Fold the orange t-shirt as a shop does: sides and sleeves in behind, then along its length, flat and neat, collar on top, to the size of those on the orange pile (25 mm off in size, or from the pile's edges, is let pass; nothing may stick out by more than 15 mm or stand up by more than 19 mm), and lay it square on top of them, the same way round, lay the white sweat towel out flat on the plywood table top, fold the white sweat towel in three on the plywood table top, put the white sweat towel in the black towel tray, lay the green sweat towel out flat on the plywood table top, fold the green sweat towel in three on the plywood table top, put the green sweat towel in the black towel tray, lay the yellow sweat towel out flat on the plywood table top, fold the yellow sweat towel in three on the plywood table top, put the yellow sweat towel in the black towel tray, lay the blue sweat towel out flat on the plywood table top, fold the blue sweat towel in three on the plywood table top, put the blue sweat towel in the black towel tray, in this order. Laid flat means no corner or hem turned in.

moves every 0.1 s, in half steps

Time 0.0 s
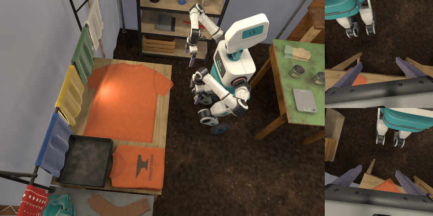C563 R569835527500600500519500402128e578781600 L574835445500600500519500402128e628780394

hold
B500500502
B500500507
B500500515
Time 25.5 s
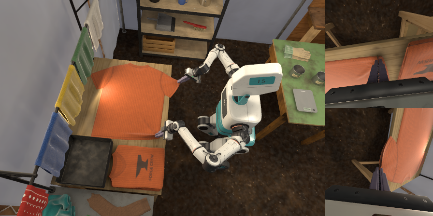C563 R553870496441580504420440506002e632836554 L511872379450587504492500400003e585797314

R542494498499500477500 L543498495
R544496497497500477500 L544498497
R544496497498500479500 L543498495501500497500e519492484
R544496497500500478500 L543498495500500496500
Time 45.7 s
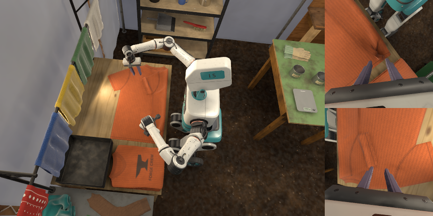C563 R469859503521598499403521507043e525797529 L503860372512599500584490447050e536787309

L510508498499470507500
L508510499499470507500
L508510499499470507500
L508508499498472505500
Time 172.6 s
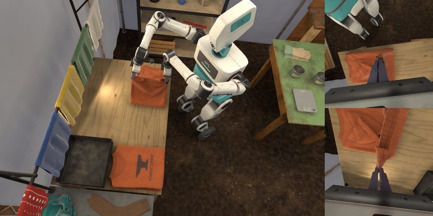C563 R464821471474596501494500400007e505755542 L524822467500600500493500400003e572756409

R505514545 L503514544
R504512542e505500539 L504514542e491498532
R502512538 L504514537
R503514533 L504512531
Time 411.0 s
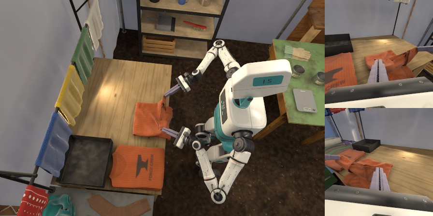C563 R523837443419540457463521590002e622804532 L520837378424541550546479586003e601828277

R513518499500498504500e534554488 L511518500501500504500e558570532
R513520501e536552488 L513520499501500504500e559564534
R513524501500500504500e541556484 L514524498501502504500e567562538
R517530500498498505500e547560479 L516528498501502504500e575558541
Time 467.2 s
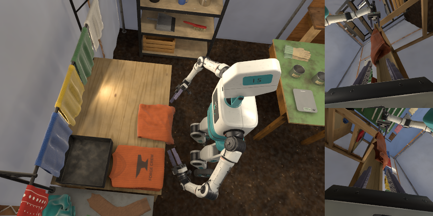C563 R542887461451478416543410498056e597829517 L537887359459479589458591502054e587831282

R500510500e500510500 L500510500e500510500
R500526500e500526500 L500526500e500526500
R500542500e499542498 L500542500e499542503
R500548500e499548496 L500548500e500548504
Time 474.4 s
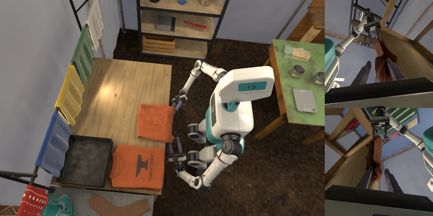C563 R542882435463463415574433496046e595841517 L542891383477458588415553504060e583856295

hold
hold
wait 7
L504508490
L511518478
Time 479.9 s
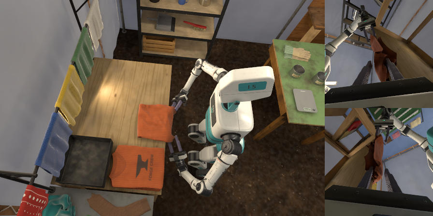C563 R541881435459466415572431492043e596839519 L539887384467464587419558493054e585850288

R499498498505506496487 L499500503490486491484
R499500498503504497500 L498500501493490492500
R500500500502502499470 L496500501497496497462
R498500501500500500500 L494502500501502502500
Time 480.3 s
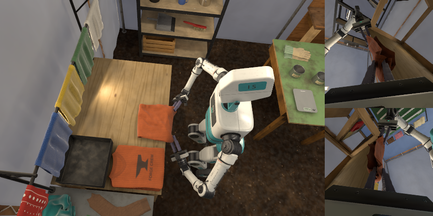C563 R541881434456469416571430489013e596837520 L539887384460470587422561486016e587848284

R498500501498498501490 L496502500504506505490
R500500500498496501494 L498502501506508504492
R500500500499498503495 L501502502506508504494
hold
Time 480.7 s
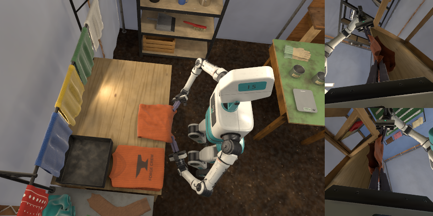C563 R541881434458467416572431491005e596838520 L538887384466465587419558492006e585850287

L500500500
R502500499
R502500499500500500490
R500500500
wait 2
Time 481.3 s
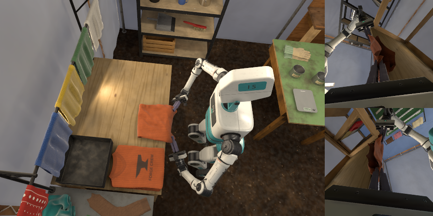C563 R541881434458467416572431490005e596838520 L538887384466465587419558492006e585850288

hold
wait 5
R502498499500500494500 L504496499500500496500
R506496500498500490500 L506492500500502489500
R506496500499500487500 L506490500500502485500
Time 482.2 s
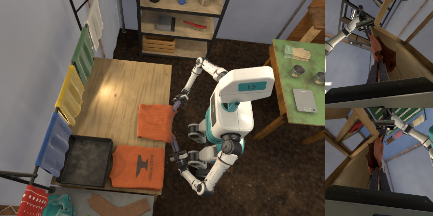C563 R542880434456469416568428491005e596837521 L539886384465467588422563493006e585849286

R506494500498498486500 L506490498500502483500
R504492500498498486500 L506488498501502482500
R504492499498500486500 L504486499501502482500
R504492499500500483500 L502486499501502482500
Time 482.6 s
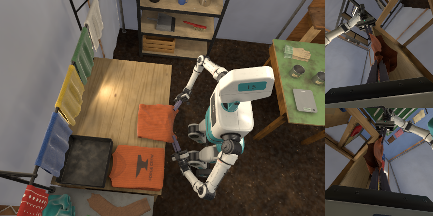C563 R542879434453474416560420492005e598834523 L540883384462471588432573494006e587845282

R504490499500500483500 L502486499501502480500
R503490501500500483500 L504486499501502480500
R500490500499500481500 L504484499502502478500
R500488500498498479500 L502482499502502478500
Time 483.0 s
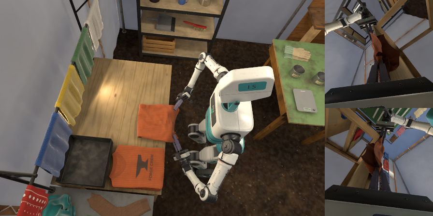C563 R543876434450480416548413492005e601829526 L541880384459477588444583496005e588841278

R502486499498498479500 L500482500500502478500
R500486500498500479500 L499480498499502477500
R498486501499500477500 L499478498500502474500
R496484500499500477500 L496478500500500474500
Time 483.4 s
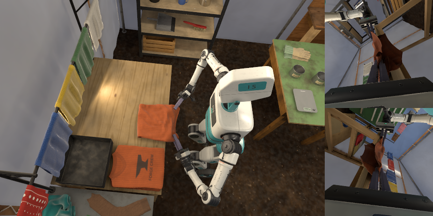C563 R543873434447488416533406493005e604823529 L540876383456485589460592496005e590835273

R491480499499500477500 L491476499498500475500
R487478501498500475500 L487474501498500475500
R486478502498500475500 L485472500500500472500
R481476501498500475500 L481472501500500472500
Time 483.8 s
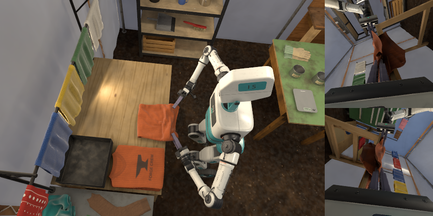C563 R540869434446496416517402494005e608817532 L538871383454494589477597495005e591828269

R478474500498500475500 L478472500500500472500
R476472499498500475500 L477470501499500470500
R475472502498500473500 L474468500499500470500
R472470500500500472500 L474468500497500471500
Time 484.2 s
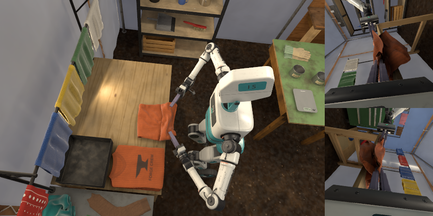C563 R535862434446507416495400495005e611811534 L532863384454506589502600494005e592821267

R472470500500500472500 L472468500499500470500
R472468500498500473500 L470466501499500470500
R470468501497500471500 L470466501499500470500
R470466501496500474500 L470466499500500472500
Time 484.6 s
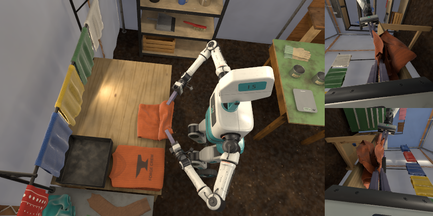C563 R528855434449517416475403495005e611807534 L526856384457517589524597493005e591814266

R468464502497502475500 L468462500501498476500
R464462502495502478500 L464460502503498480500
R461458501496502480500 L464458502503498480500
R460456501496502480500 L460456501503498480500
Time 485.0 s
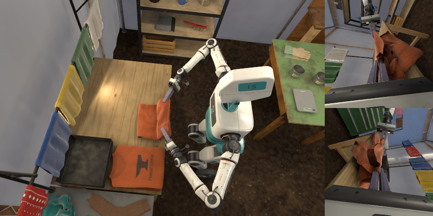C563 R520847434451523416460408498005e608802534 L518847384459523588539592494005e585804266

R458452502496502480500 L458452502503498481500
R454452503496502480500 L456452503501498482500
R452452504495502483500 L453454502501498480500
R451454502495502483500 L451456502501498482500
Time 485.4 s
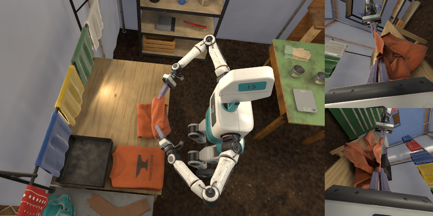C563 R511837435454527415448415501005e600790531 L509838384462528588552585496005e578789271

R451456502495502483500 L451458502501498482500
R451460501497502482500 L451462502503498481500
R451464502497502482500 L451466502503498481500
R453468502495502483500 L453472502502498484500
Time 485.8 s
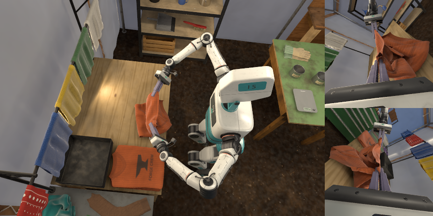C563 R500828435457531415437423504005e591780526 L498830385465531588563578498005e572774280

R453474502496502484500 L456476503500498485500
R453478502497502486500 L456480503501498487500e477476535
R454478503497502488500 L454480503501498487500e478486531
R456480503498502490500 L455482501500498489500e476490531
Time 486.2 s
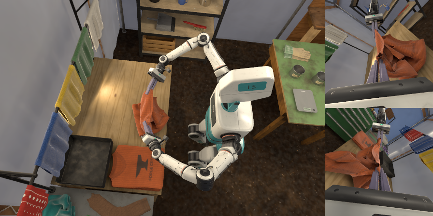C563 R490824436460534415429429506005e583774519 L488825385467534588571571499005e566768288

R455480501500502489500 L456482503500498489500e476492531
R455482501499502487500 L456486503500498489500e476496531
R456484503498502490500 L456486503500498489500e475496534
R456486503498502490500 L458488502501498491500
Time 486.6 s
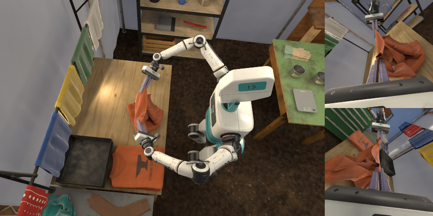C563 R480820436462536415424435507005e576770512 L479822386470537588576565499005e561766295

R456486503498502490500 L458488502501498491500
R458488502498500490500 L460490501501498491500
R460490503499500492500 L460490501501500491500
R462490502499502492500 L462492502501500491500
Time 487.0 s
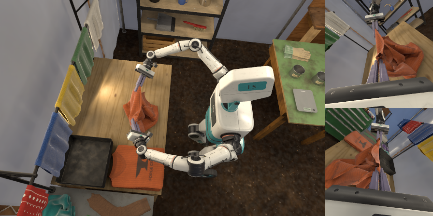C563 R471817437464538415419441507005e568771504 L470820386472538588581559500005e556766303

R461492501499502492500 L462494502501498491500
R462492502499502492500 L464496502500498494500
R464494502499502492500 L466496501500498494500
R467496503500502494500 L468496500501498493500
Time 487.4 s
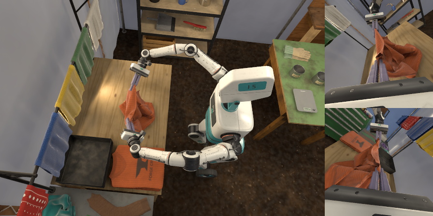C563 R463816437466540415416446508005e561774496 L462819387474540588584554500005e551770310

R472496500498500494500 L470496501501500493500
R483496500499500496500 L481498501
hold
hold
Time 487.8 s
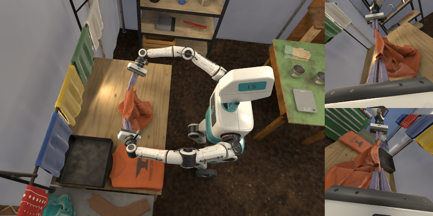C563 R460815437467540415415448509005e557777491 L459819387475540588585552500005e548773315

hold
hold
hold
hold
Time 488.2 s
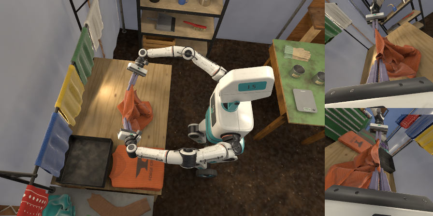C563 R460815437467540415415448509005e557777492 L459819387475540588585552501005e548773315

hold
hold
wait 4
R508512503500500496500 L508512503500498496500
R516526508499502492500 L514524507499498492500
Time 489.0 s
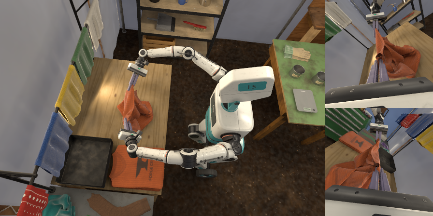C563 R461817437467541415414450509005e557777492 L460820387475541588586551501005e548773314

R520534511497502488500 L519532510500498489500
R522538513497504488500 L522536513502498488500
R527544513498504486500 L525542514501496487500
R526546516498504486500 L525544514500496485500
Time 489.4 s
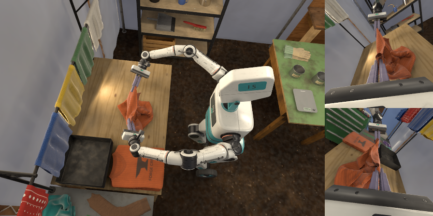C563 R466826440468542415410458512005e560777497 L465829390477543587590543503005e548773313

R526550517498502484500 L526546516500496485500
R526554517498502484500 L526550517500496483500
R527556519500504483500 L525552518500496483500
R528556521500504483500 L525552520500498483500
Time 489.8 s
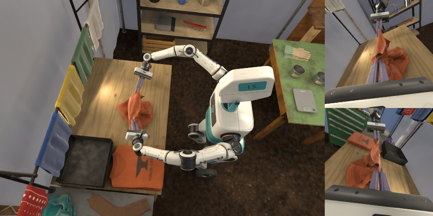C563 R472838444471545415406469515005e561780500 L470839394479545587595531506005e548775313

R525556520500504483500 L523552521500498483500
R523556521499502481500 L521550520500496483500
R523554521500502483500 L519550520500496483500
R521550520500504485500 L519546520498498486500
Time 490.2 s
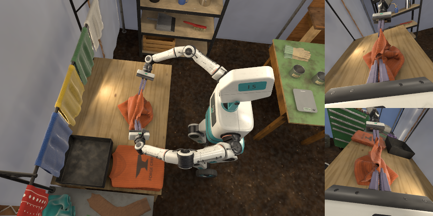C563 R477849449475548416403481517005e561784503 L475850398483548586598519508005e546779315

R518546519498504486500 L516542519499498487500
R516542517498502486500 L513538516499496487500
R513538516499502487500 L510534515500498489500
R512532513501502491500 L510526513501498491500
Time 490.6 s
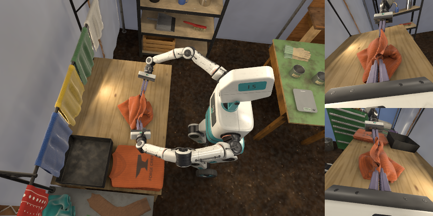C563 R480858452478549416402490520005e561789504 L478858402486549586599511510005e544783318

R506518509 L505516507500498494500
hold
R500498500499500498500
hold
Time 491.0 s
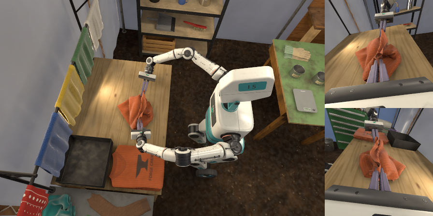C563 R481859453479549416402492520005e561791504 L478860402486549586599509511005e543784319

R500500500
hold
B505500498
B516500495
B530500490
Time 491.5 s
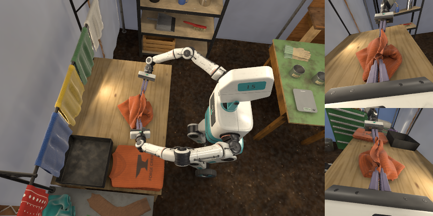C563 R479859454478549416403491521005e559791504 L476859403487549586599509510005e540784319

B543499485
B553499482
B559499480
B561499480
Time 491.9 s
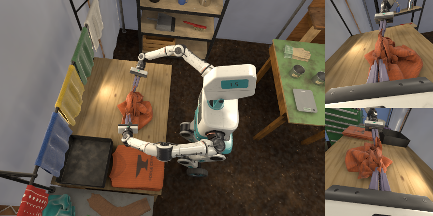C563 R460859464474549417404492525005e543791510 L454860413491550586599509505005e515783326

L501500502 B559499480
B553499482
B544499485
L502498499 B532500489
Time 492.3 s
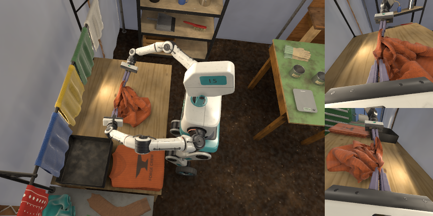C563 R440860475470549418405492530005e526791516 L432860425496550587600508499005e488783334

B519500493
hold
hold
hold
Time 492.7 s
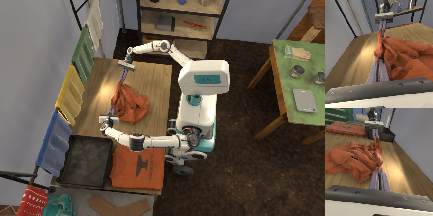C563 R437860477469549419405492532005e523791518 L428860428497550587600509498005e482783336

hold
hold
hold
hold
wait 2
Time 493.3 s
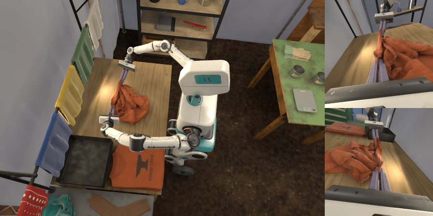C563 R437860477468549419406492532005e523791518 L428860428497549587600509498005e482783336

hold
hold
R491512506
R480524510
R476532514
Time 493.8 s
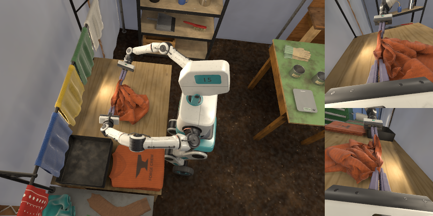C563 R434863479469549419405492531005e520794516 L428860428497550587600509498005e482783336

R477528513
R486518508
hold
hold
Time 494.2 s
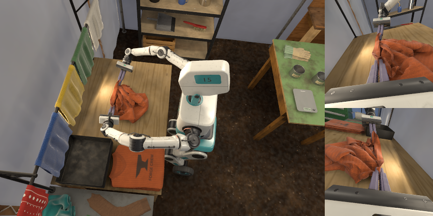C563 R432866480469549419405492532005e517801512 L428859428497550587600509498005e482783336

hold
R500500500500500500530
hold
hold
hold
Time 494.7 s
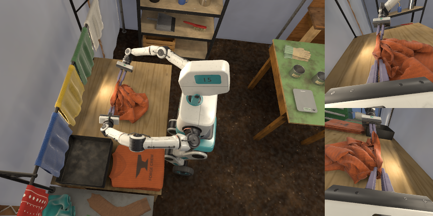C563 R432866480468549419406492532026e517801512 L428860428497549587600509498005e482783336

hold
hold
R500500500500500500529
hold
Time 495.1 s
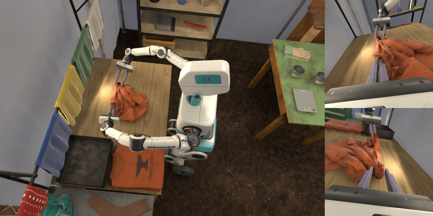C563 R432866480468549419406492532056e517801512 L428860428497550587600509498005e482783336

hold
hold
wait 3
R503490507
R509480516
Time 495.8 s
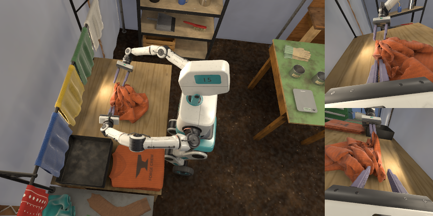C563 R432865481468549419406492532064e518801513 L428860428497550587600509498005e482783336

R512472523
R512468525
R513464527
R516462528
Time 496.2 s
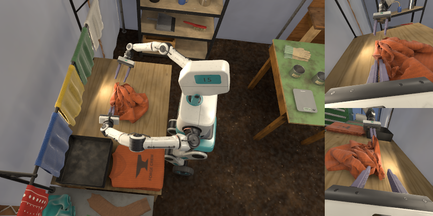C563 R435857487468549419406492532064e521796516 L428860428497549587600509498005e482783336

R516460530
R515462531
R514466529
R512468525
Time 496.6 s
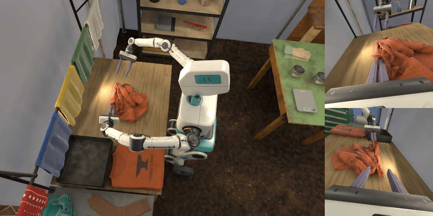C563 R438849493468549419406492532064e524791519 L428860428497549587600509498005e482783336

R511470522502500499500
R509474518
hold
R501496504
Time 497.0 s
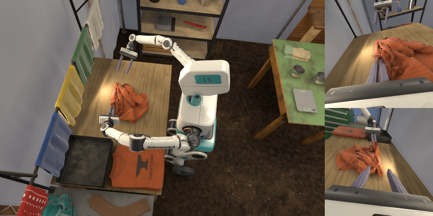C563 R440845496468550419406492532064e526789521 L428860428497549587600509498005e482783336

R500500500
hold
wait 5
R499500498498500501500
R498496494496500501500
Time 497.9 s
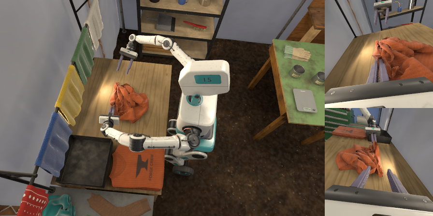C563 R440845496468549419406492532064e526789521 L428860428497550587600509498005e482783336

R496492489494500502500
R494486481490500506500
R492480475486498508500
R490472470481498507500
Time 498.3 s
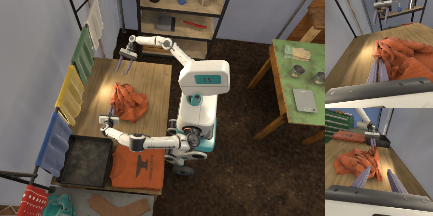C563 R439842492467542416406490532064e526790521 L428860428497550587600509498005e482783336

R488466464476500510500
R486458460473502513500
R484450461469502515500e502506499
R484442461466502516500e497508497
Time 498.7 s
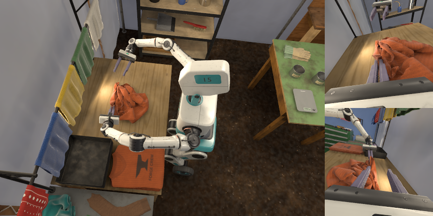C563 R436833484464522409407489535064e526792521 L428860428497550587600509498005e482783336

R483438464462504518500e499510498
R482428471460508518500
R483422479455510518500
R483418490451510518500e501522502
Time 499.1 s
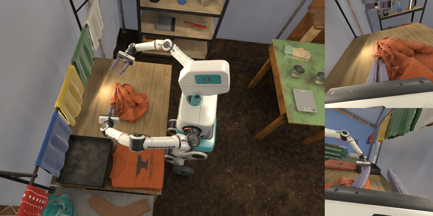C563 R432818477458489410410488543064e527795522 L428860428497550587600509498005e482783336

R479416502449514518500e495520498
R480416515448518517500e501516502
R480418530446520515500e504520505
R480424547443524514500e503524503
